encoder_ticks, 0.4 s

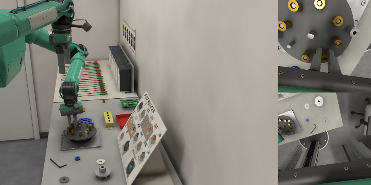R joints 124 65 -100 128 114 -98 63, 411 -289 509, 0 0 -100, 0 -100 0, 110. L joints 57 32 -103 118 -131 78 19, 361 86 67, 1 0 -100, -96 -26 -1, 15. Torso joints 818. Base. Camera 609 -1414 843, 6 93 -37, 100 -6 1
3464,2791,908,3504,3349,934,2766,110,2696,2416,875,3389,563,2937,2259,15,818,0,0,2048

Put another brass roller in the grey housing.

3465,2791,908,3505,3349,934,2767,110,2692,2415,872,3382,558,2932,2257,0,818,0,0,2048
